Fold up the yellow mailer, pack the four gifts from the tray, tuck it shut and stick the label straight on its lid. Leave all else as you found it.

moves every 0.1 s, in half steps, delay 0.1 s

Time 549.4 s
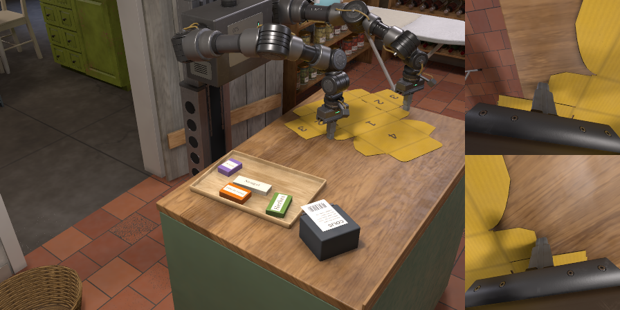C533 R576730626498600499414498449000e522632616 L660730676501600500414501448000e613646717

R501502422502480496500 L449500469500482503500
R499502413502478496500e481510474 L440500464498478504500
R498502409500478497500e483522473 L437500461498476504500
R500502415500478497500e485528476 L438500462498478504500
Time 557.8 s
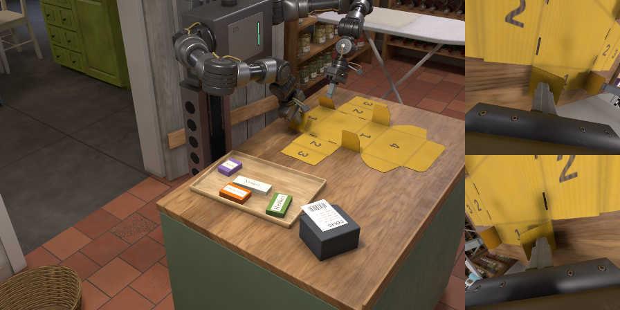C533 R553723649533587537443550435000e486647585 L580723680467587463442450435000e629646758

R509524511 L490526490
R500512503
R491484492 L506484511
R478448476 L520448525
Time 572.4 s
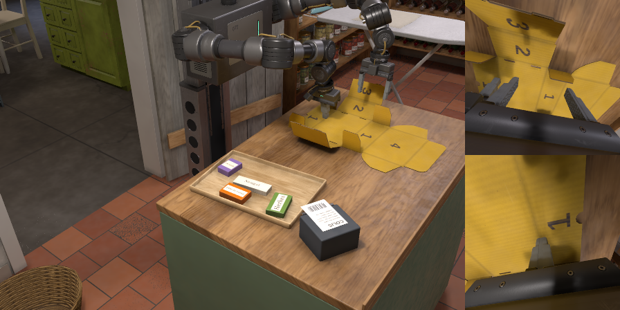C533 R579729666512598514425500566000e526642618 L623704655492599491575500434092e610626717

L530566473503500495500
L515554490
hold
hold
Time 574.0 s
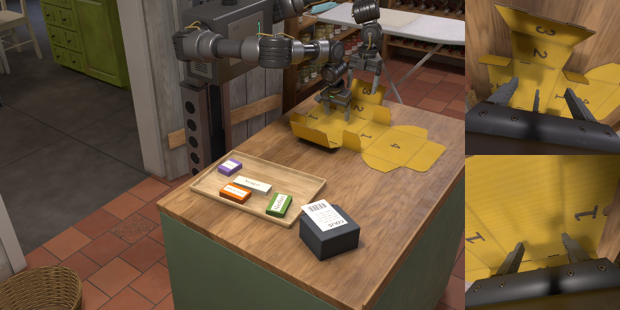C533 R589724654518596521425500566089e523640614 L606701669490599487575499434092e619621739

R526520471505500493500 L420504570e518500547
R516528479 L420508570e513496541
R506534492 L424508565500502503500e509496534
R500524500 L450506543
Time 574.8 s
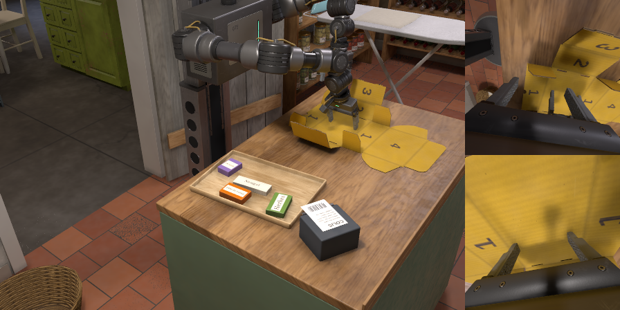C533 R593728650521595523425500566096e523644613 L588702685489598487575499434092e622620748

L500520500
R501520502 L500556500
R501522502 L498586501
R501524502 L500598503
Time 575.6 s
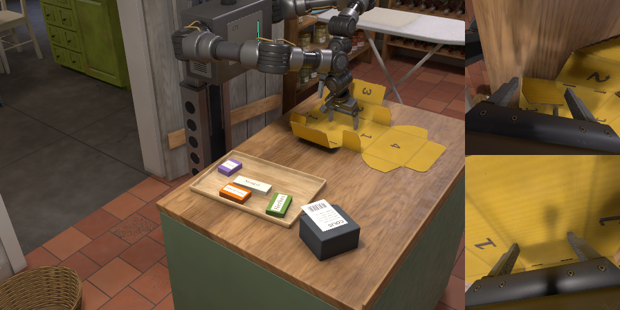C533 R593728650521595523425500566096e523644613 L587721685489598487575499433092e625634744

L521472485
L523470484e493470501
L525472480
L526476479
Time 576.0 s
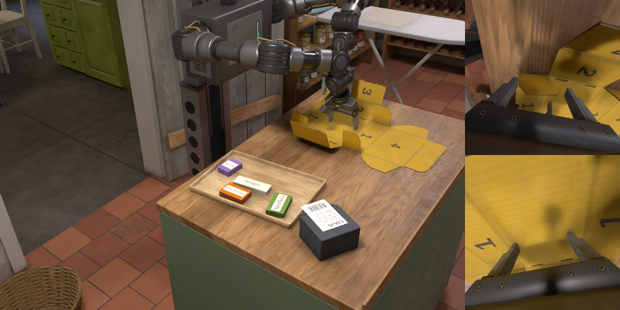C533 R593728650521595523425500566096e523645613 L591715683489598487575500433093e624629745

L529478476
L533482473
L527488476
hold
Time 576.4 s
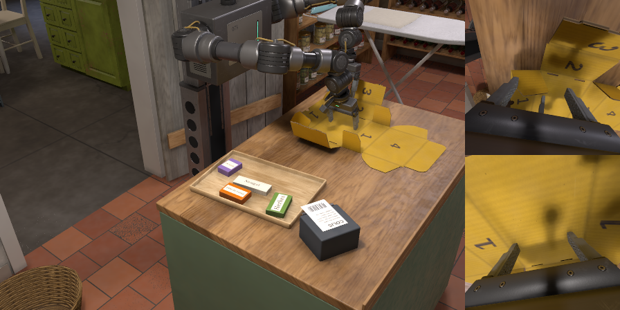C533 R593728650521595523425500566096e523644613 L596711679489598487575500433092e623627744

L508500494
L506502498
L506502498500498500500
hold
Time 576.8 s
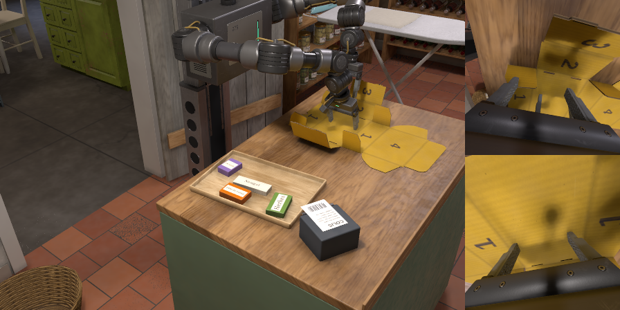C533 R593728650521595523425500566096e523644613 L596710678489599487575499434092e622627743

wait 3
L504504499
L506506498
hold
hold
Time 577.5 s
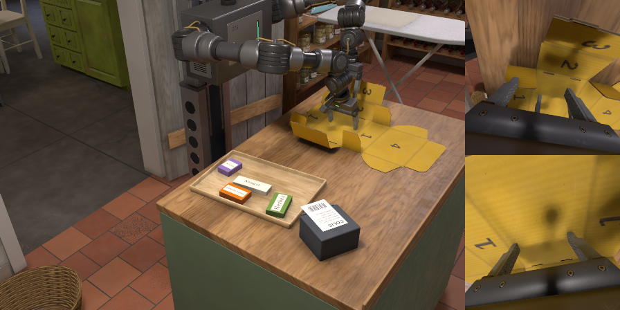C533 R593728650521595523425500566096e523644613 L596711678489599487575499434092e623627743

hold
L484490515506500495500
L467482532514500489500
L458500537515502487500
L463532530514500489500e479484458
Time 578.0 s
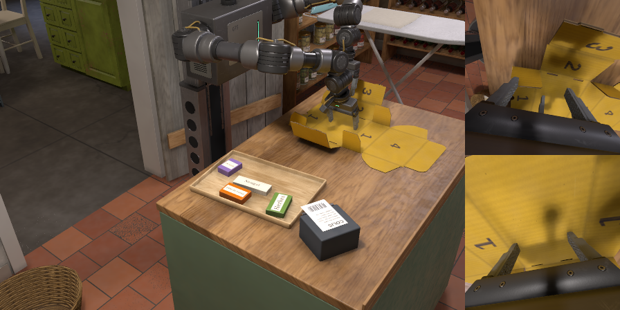C533 R593728650521595523425500566096e523645614 L592708682494600492575499434092e620623740

L478566518514500491500e482504450
L492578506509500492500e488524450
L505558496e495528468
L514524491502500499500
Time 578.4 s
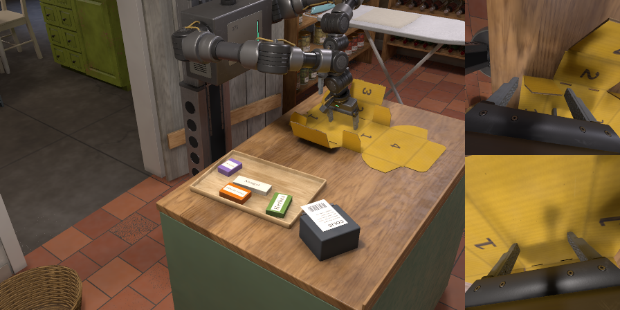C533 R593728650521595523425500566096e523644613 L587720686501600500575499434092e618626731

L518496488
L517482486
L519476482
L522476482
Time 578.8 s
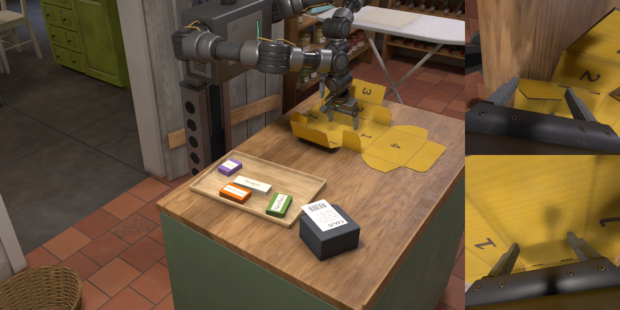C533 R593728650521595523425500566096e523644613 L589719684501600500575500434093e617624731

L525478480
L526482479
L522492482
L514500489
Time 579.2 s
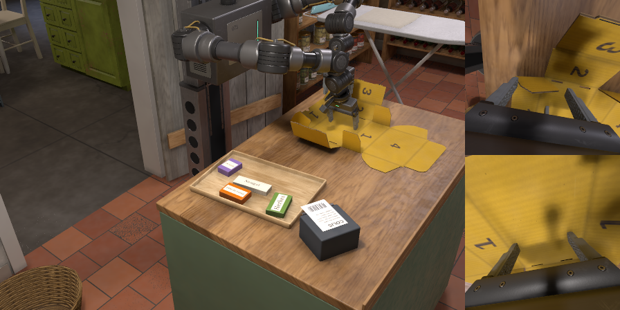C533 R593728650521595523425500566096e523645614 L592714681500600501575501434094e616622732

hold
hold
hold
L525496480
L539488466
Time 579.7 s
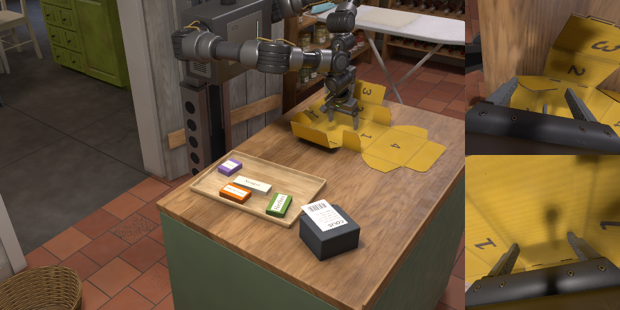C533 R593728650521595523425500566096e523645613 L593714681500600501575501434094e616621731

L548486458
L551496458
L553504457496500498500
L553512457494500499500
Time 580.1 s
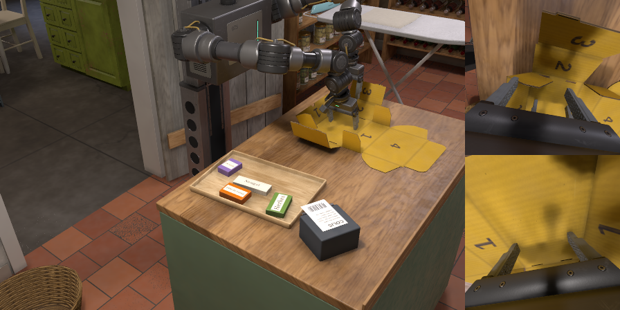C533 R593728650521595523425500566096e523645613 L601710674499600501575501434093e615620729

L550520460491500502500e500514490
L545524463490498503500
L532520476
hold
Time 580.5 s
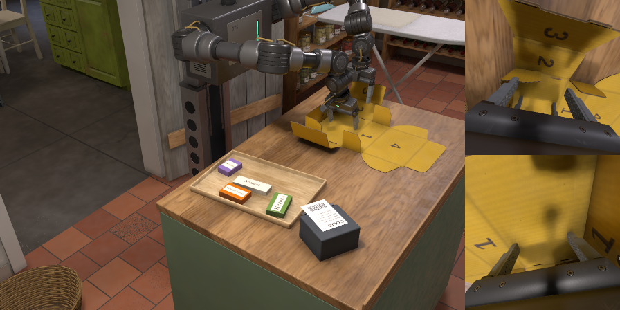C533 R593728650521595523425500566096e523645614 L608711667496600498575502434095e614623727

hold
hold
R497484505498500501483 L511514491
R495442509497500503466 L509514492
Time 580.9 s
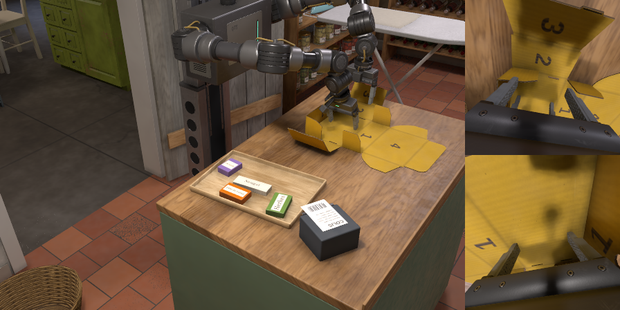C533 R593728650521595523425500566095e523644613 L609712667495600498575502434094e614623727

R498404510497500503500 L506516495
R493398513495500504462 L504516499496500495500
R473420533492500506500
R452452555492500509476
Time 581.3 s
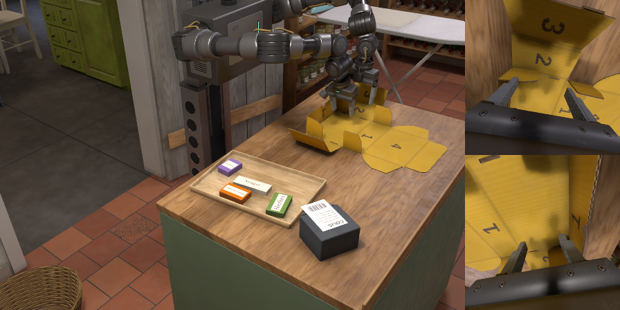C533 R591710652519596521425501566049e522631615 L609712666495600498575502434092e614623727

R442478565492500509500e504466517
R446496560492500509495
R466536538
R489572514498500504496
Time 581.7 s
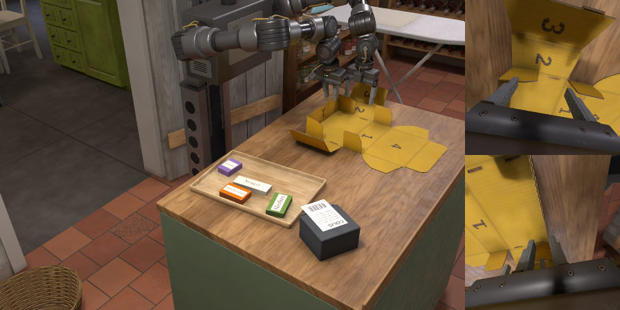C533 R580706665513598515425500566028e523628618 L609712666495600497575502434092e614623727

R502594499
R505594496500500500491
R502578499
R500558500500500500485
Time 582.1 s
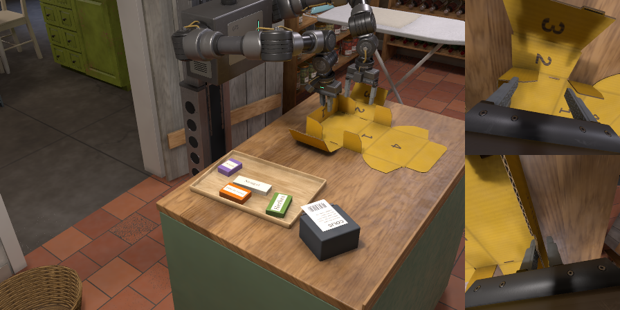C533 R579724665513598514425500566015e526640618 L609712666495600498575502434093e614623727

R502532499
R501520502
hold
L507512496
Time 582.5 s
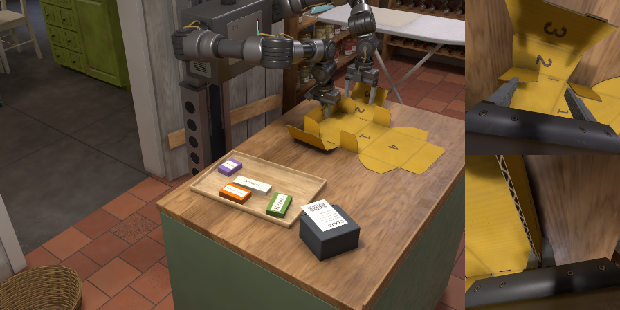C533 R579728665513598514426500567003e526642618 L609712666495600497575502434092e614623727

L515484487
L531454475
L551450455
L564470443502500496500
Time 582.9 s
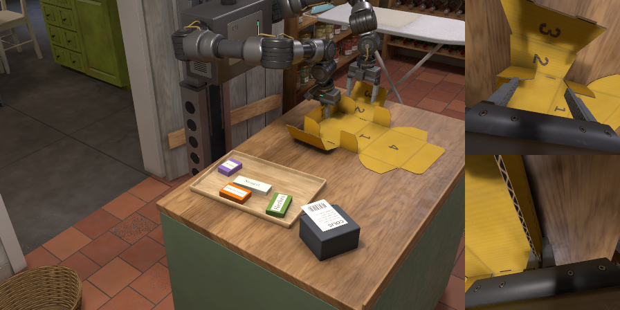C533 R579728665513598514426501567003e526642618 L613706663496600497575500434092e612620724

L570502437505500496500
L569524439506500495500
L553552457503500495500
L533568473
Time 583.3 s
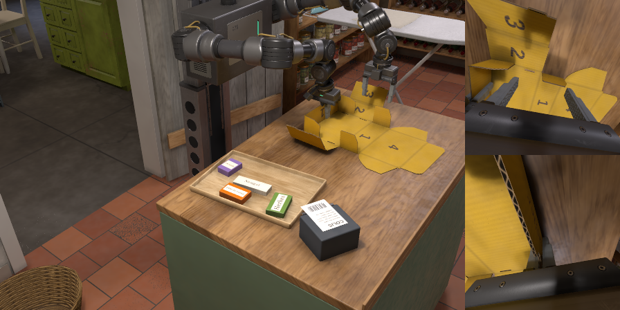C533 R579728665513598514426501567003e526642618 L626706652499600500575501434092e601626707

L517554489500500497500
hold
hold
hold
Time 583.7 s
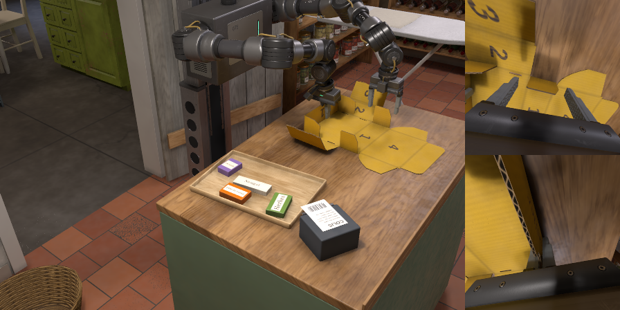C533 R579728665513598514426501567003e526642618 L628714650501600500575499434092e601631705

hold
L498540491
L493568485
L490562490
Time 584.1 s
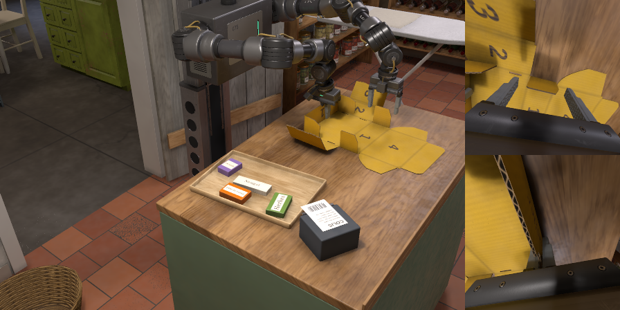C533 R579728665514598513426501567003e526642618 L628719649501600500575499434092e600636703

L493524501
L490490510
L487470516e515462524
L482462520e517454530
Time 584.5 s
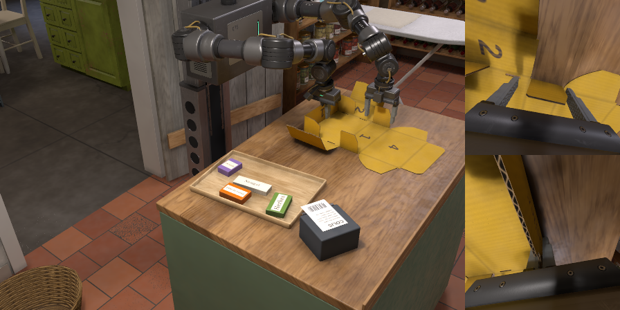C533 R579728665513598514426501567003e526642618 L625722649501600500575499434093e603634706

L479462525501502502497
L473466527
L468470531504502505481
L467476535508504509500
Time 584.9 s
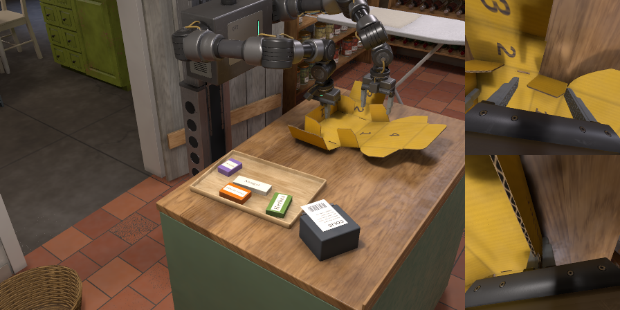C533 R579728666513598514425500566003e526642618 L621713653502600499575498434086e606626713

L466484541513506515483
L463496543514506517500
L462506542513504515500
L463516540509500514500
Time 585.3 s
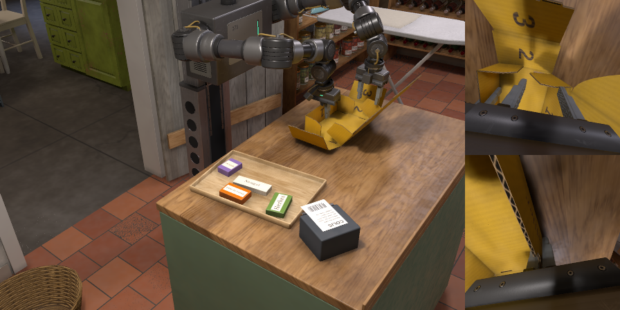C533 R579728666513598514425500566003e526642618 L614709661495600504572507431062e608622717

L466522538502500509500
L477526529492500499500
L490528516482498491500e533506553
L497526505485498491500
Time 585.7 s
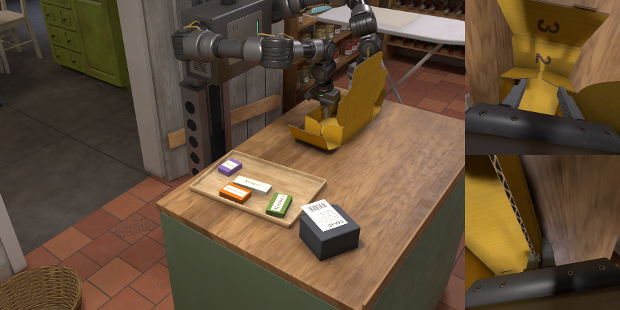C533 R579728666513598514425500566003e526642618 L608711667495600501572504430062e614623726

L498526504495498497497
L500524503501500502497
hold
hold
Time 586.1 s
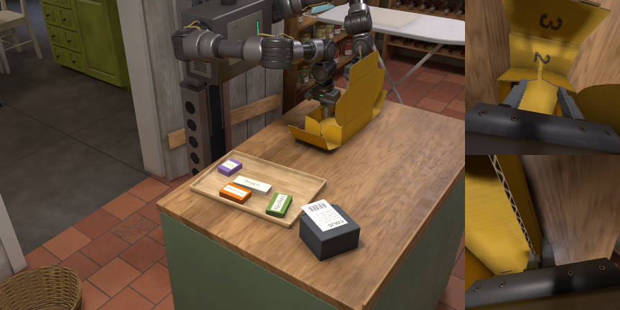C533 R579728666512598515425499566003e526642618 L608712667499600495572497431060e615623728

hold
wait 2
R502516499499500498517
R501506502499500498519e500496500
R500468503e497468503
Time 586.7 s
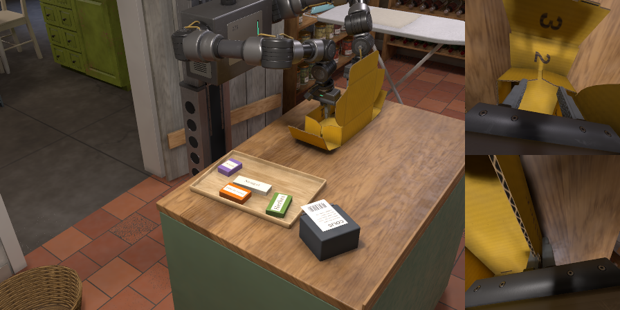C533 R578728666512598514425499566013e526642618 L608712667499600495572497431060e615623728

R506418501499500498510e491438502
R503392500500500500500e486426501
R501394494500498500500e482428500
R490424475496488495500e470444483
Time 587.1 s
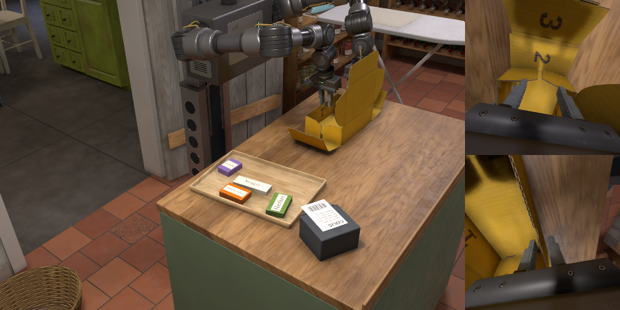C533 R578710666513598514425501566023e523629618 L608712667499600495572497431060e615623728

R480456450492478491500e458458464
R470478432489470486500
R468486426487468485500
R466490424486466486500
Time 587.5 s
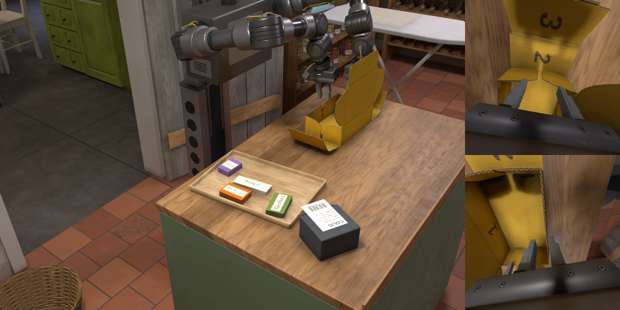C533 R573703654520598510415512551023e514622609 L608712667499600495572497431060e615623728

R466492424486466486500
R468490426487466485500
R466490427487466485500
R466490427486468486500
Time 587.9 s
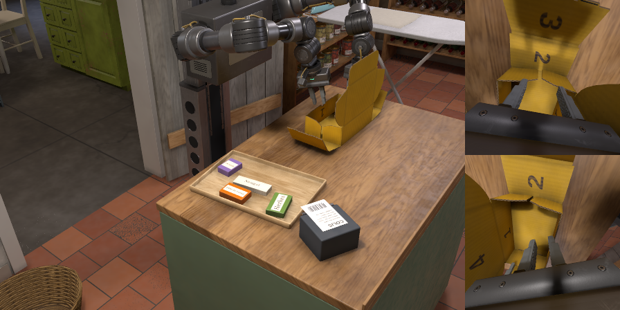C533 R566700639528596507407526527023e500621598 L608712667499600495572497431060e615623728

R466490427486468486500e419496455
R468490426487466485500e416502457
R466492427487466485500e412506458
R470494432487466485500
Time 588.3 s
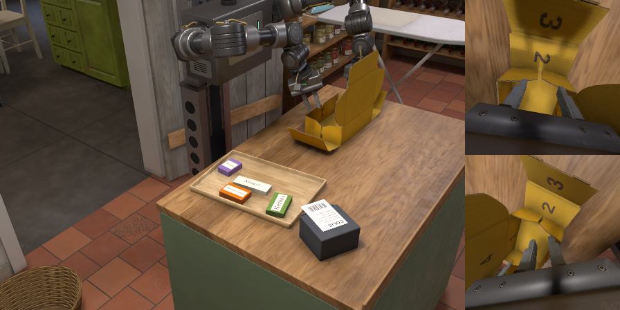C533 R558698625538593505407537502023e482621589 L608712667499600495572497431060e615623728

R473498439487466485500
R476502442486466486500
R476502442486468486497
R475500441487468485500
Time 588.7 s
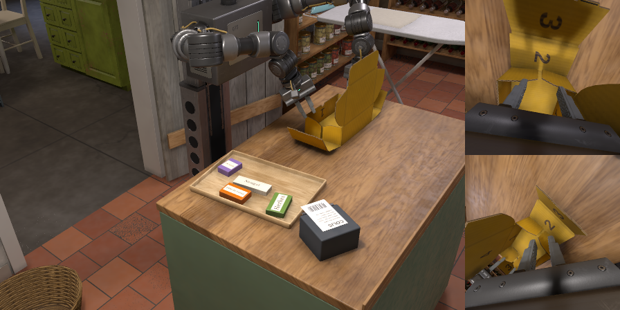C533 R552697613546589506414546477023e466625583 L608712667499600495572497431060e615623728

R476500442487468485500
R475500441486466483500
R477502444487466485500
R483514454487466485500e441526494
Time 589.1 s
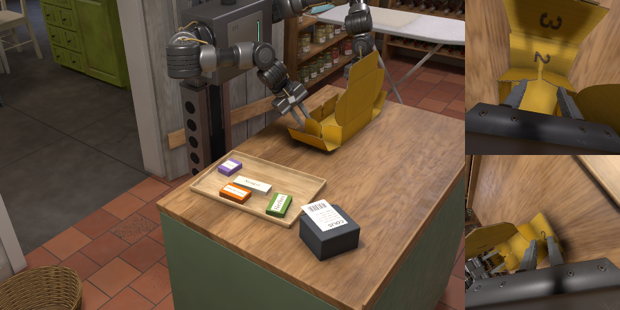C533 R547697601554584510428552454020e450631579 L608712667499600495572497431060e615623728

R491526466485466484500
R496538480485466484500
R499542483487468485500
R500546484487468485500
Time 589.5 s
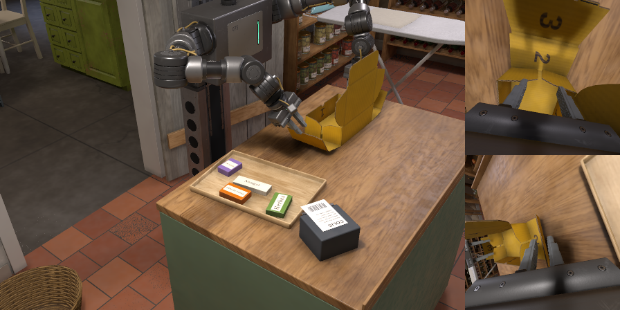C533 R545704596560579516447553434020e443638578 L608712667499600495572497431060e615623728

R504550489487468485500
R516564507491478489500
R527574524496488495500
R523552522
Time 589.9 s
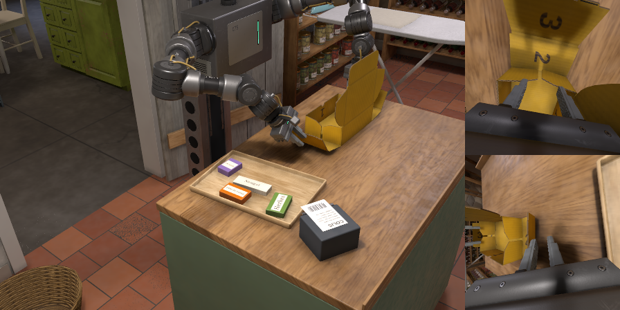C533 R547716597563575521463552423020e444646578 L608712667499600495572497431059e615623728

hold
R503502500
hold
hold
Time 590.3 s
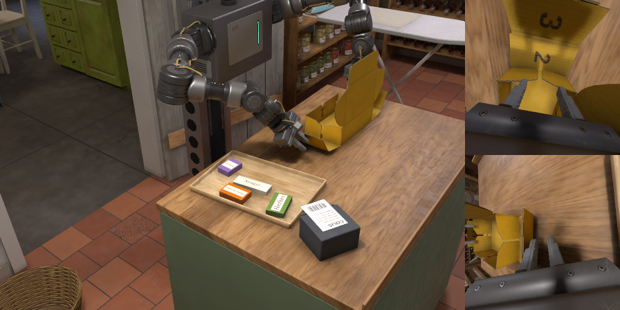C533 R549718598563575521463552423020e446648578 L608712667499600495572497431059e615623728

hold
hold
R506502498
hold
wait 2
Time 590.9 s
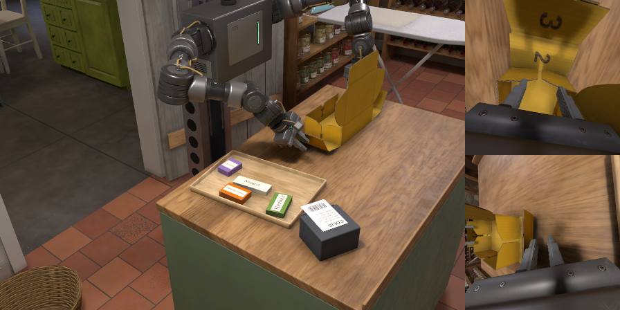C533 R549718598563575521463552423020e446648577 L608712667499600495572497431059e615623728

R517490515
R530478530500500500504e528480500
R538466541
R538462541500500500516
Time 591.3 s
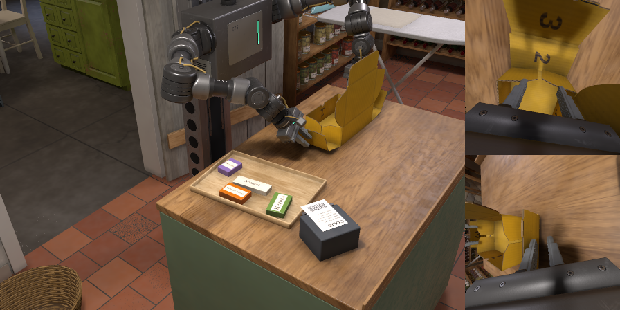C533 R553714603563575521463552423024e451645578 L608712667499600495572497431060e615622728

R541464544
R542470546498500501519
R546482547497502503500
R549492550497502505515
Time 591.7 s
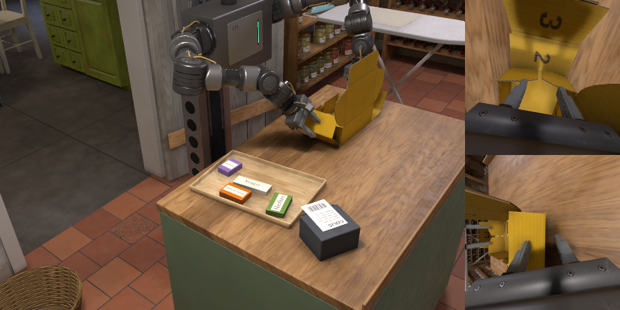C533 R561708612563575520462551423055e461641579 L608712667499600495572497431059e615623728

R549502550500500503500e568486514
R549508553503498497495
R545514549505498496500
R540518542502498499500
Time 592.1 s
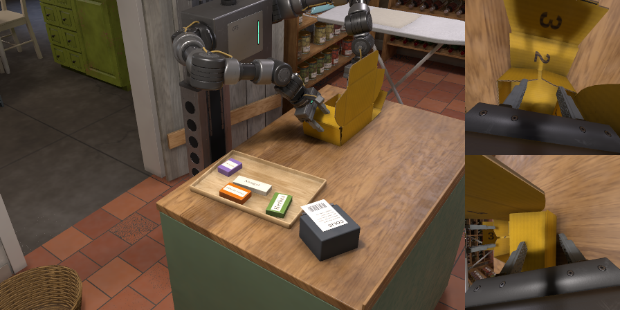C533 R571709623563575521463552423061e473640581 L608712667499600495572497431059e615623728

R529522526491504508500
R517528515480512519490
R507536505473516524500
R500546497472516526478
